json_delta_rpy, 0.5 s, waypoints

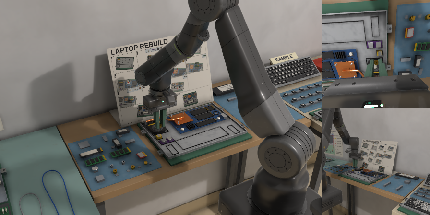R 522 142 58, 0 1 -100, -4 100 1, 13. Base. Camera -507 653 835, 76 -38 -52, -45 -89 -1

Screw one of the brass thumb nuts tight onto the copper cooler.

{"arm": {"position": {"x": 13.4, "y": -84.0, "z": -6.5}, "rotation": {"roll": -0.6, "pitch": -0.1, "yaw": 1.3}, "grip": 0.00}, "base": {"forward": 0.2, "left": 0.1, "turn_left": 0.0}}
